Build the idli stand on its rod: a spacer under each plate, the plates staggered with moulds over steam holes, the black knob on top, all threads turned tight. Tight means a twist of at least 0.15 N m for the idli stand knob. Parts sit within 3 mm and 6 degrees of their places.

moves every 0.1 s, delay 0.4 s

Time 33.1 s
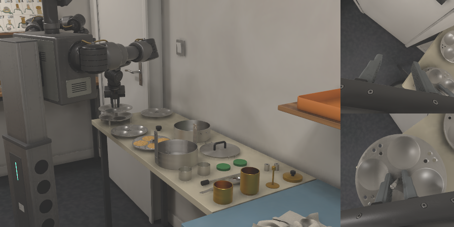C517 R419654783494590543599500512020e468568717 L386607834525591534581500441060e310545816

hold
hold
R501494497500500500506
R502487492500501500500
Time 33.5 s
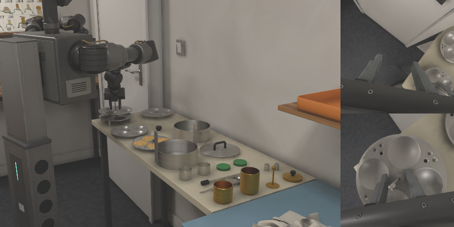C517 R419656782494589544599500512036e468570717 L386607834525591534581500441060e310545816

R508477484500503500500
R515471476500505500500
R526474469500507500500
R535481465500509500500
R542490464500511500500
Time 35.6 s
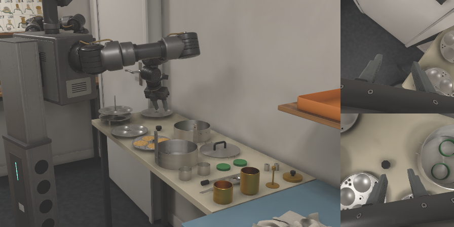C517 R487642722522589539588500452042e513557656 L386607834525591534581500441060e310545816

R540500459500511500500
R540500458500511499500
R539500458500511499500e490502452
R539500458500512500500
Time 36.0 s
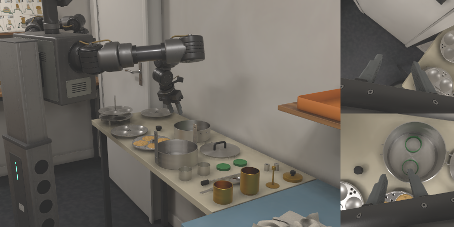C517 R504642705529589535578499438042e516558632 L386607834525591534581500441060e310545816

R537499458500512500500
R536500457500511500500
R537500457500511499500
R537500457500511499500
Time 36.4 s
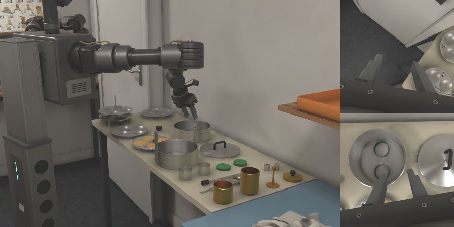C517 R521642686535589530567499426042e512560609 L386607834525591534581500441060e310545816

R537500456500511500500
R537500456500512500500
R537499457500512499500
R536499457500511499500
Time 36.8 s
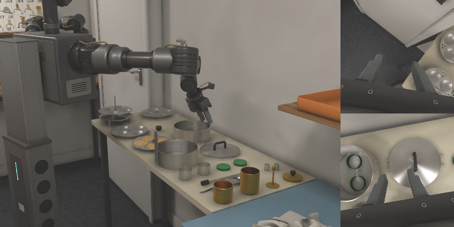C517 R537642667539589524553499416042e506563592 L386607834525591534581500441060e310545816

R536500456500511499500
R537500456500512499500
R537500457500512500500
R537500457500511500500
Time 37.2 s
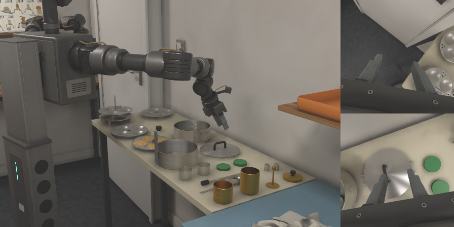C517 R553642648543589517538500408042e500565582 L386607834525591534581500441060e310545816

R537503458500511499500
R536512464500511499500e508499510
R536520470500510499500e513499520 Le500500500
R530524481500508499500
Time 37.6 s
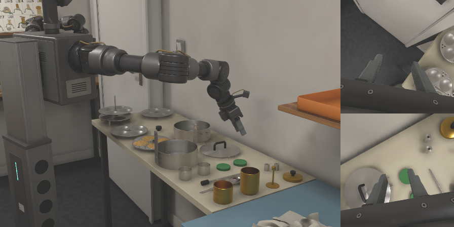C517 R569642629545589510522500402042e497566578 L386607834525591534581500441060e310545816

R522524491499506499500
R513519498
R507512500500501500500
R502505500
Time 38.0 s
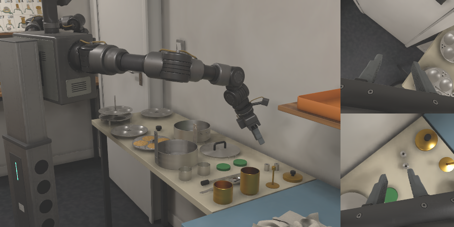C517 R584647613546588503506501400042e500566583 L386607833525591534581500441060e310545816

R500502500
hold
R500500501
hold
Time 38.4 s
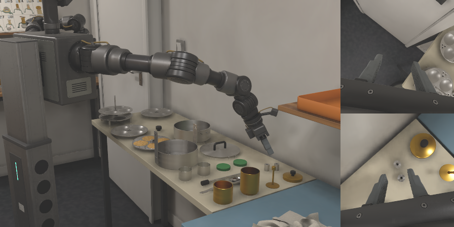C517 R591655610547588500501500400042e505568590 L386607834525591534581500441060e310545816

hold
R503505500
R506512500500501500500
R511520501
R514526500
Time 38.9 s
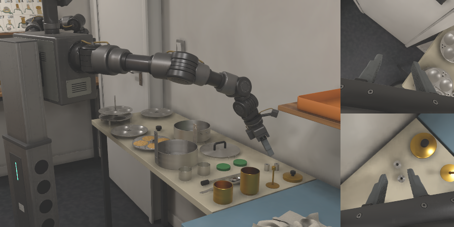C517 R591656610547588500501500400042e505568591 L386607834525591534581500441060e310545816

R513526500
R511521500
R508514500
R505509500
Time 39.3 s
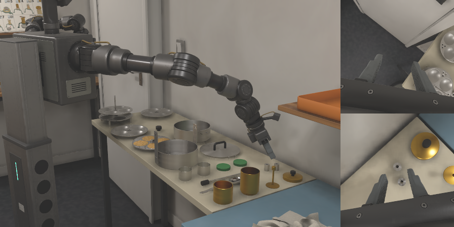C517 R594660610547588500500500400042e507571596 L386607834525591534581500441060e310545816

R502505500
hold
hold
R500499500500500500460
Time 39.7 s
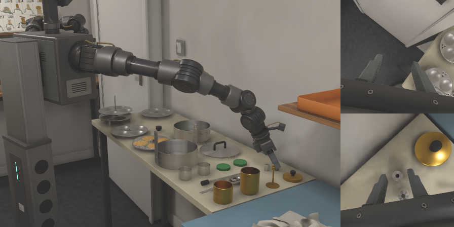C517 R599670610547588500500500400042e510579606 L386607834525591534581500441060e310545816

R500499500500500500460
R500500500500500500460
R500500500500500500465
hold
hold
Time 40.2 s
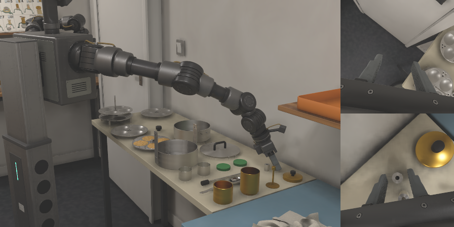C517 R599671610547588500500500400042e511580607 L386607834525591534581500441060e310545816

hold
hold
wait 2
R499493500500499500500
R497485500
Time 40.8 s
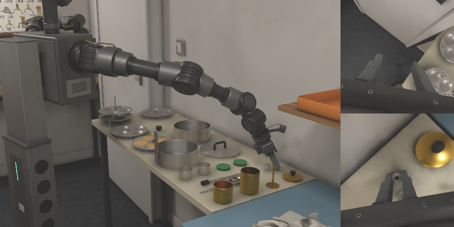C517 R599671610547588500500500400018e511580607 L386607834525591534581500441060e310545816

R495471499500499500500
R492459500500498500500
R488450503500497500500
R485448506500496500500
R481449511500494500500
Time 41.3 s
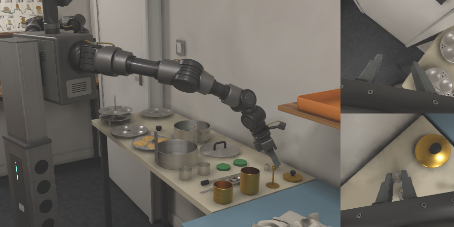C517 R599667610547588500501500400018e510578605 L386607834525591534581500441060e310545816

R476454516500493501500
R470460523500492501500
R466466529500490500500
R463476534500489500500
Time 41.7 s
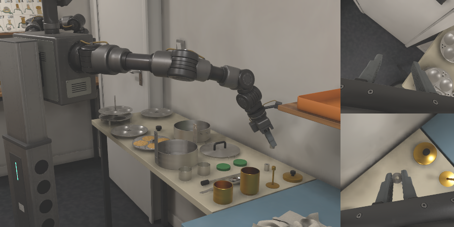C517 R593646612548588503506500400018e506566592 L386607834525591534581500441060e310545816

R460484537500489501500
R459491540500489501500
R459497541500489501500
R459500541500489501500
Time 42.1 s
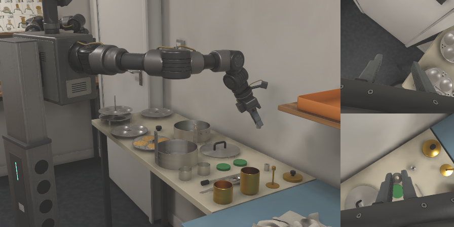C517 R580629623547588509519500402018e500563581 L386607834525591534581500441060e310545816

R459500541500489501500e503495506
R458501541500488501500e505493510
R458501541500488501500e507493512
R458501541501489501500e509491516
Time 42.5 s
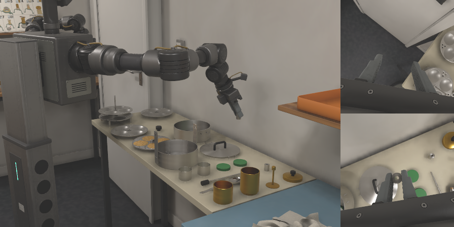C517 R563626640545588516535499406018e498563579 L386607834525591534581500441060e310545816

R458501541500489501500e512490521
R458501541500489501500e514490527
R458501541500488501500e514489529
R458500541500488501500e514486533
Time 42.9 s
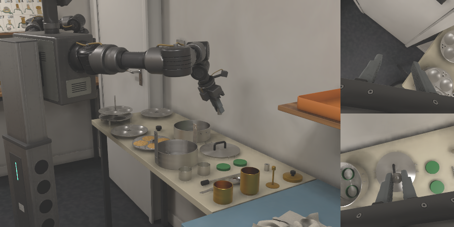C517 R546626657541588523550499414018e500560582 L386607834525591534581500441060e310545816

R458500540500489501500
R459500540500489500500
R459501540500489500500
R458501540500489501500
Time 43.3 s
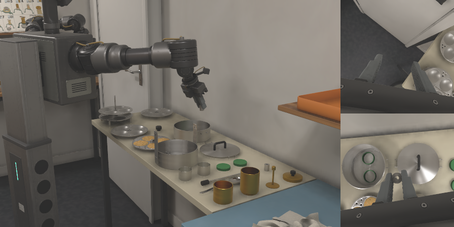C517 R528626675537588530564499423018e506556593 L386607834525591534581500441060e310545816

R458500540500489501500e507488553
R458500539500489500500e504486554
R458500539501488500500e498488558
R459500539500489500500
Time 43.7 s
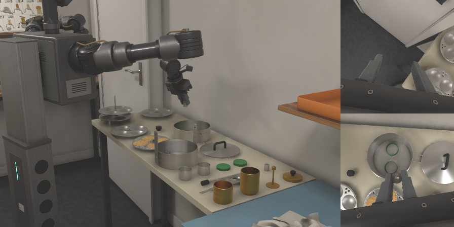C517 R510626692531588535576499435018e512550612 L386607834525591534581500441060e310545816

R458499539500489500500
R459499539500489500500
R458500539500488501500e485495552
R459500539500489501500
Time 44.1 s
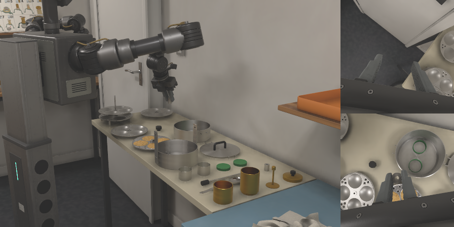C517 R493627710525588540586499448018e514545636 L386607834525591534581500441060e310545816

R459500539501489500500
R459500539501489500500
R459499539500489500500
R459500538500489500500e475500540
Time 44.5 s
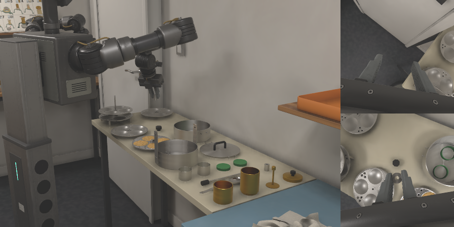C517 R475627727517589543593500463018e509542662 L386607834525591534581500441060e310545816

R458500538501489500500e474501537
R458499538501489500500e473503535
R459499538500489500500e474506532
R459500539500489501500e471505531
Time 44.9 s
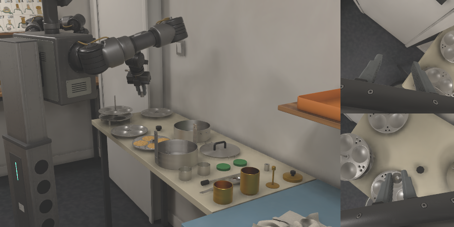C517 R457627745510589545598499479018e500542682 L386607834525591534581500441060e310545816

R460500538501489500500
R460499537501489500500
R462500534500490500500
R470505527500492500500
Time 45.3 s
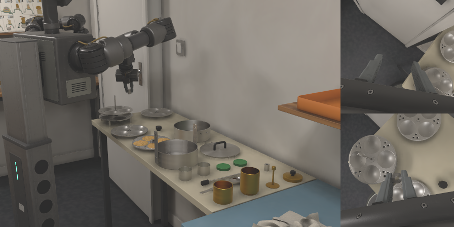C517 R439627762503589546600499496018e488543698 L386607834525591534581500441060e310545816

R479509520501494500500
R489511511
R497510503
R500506500
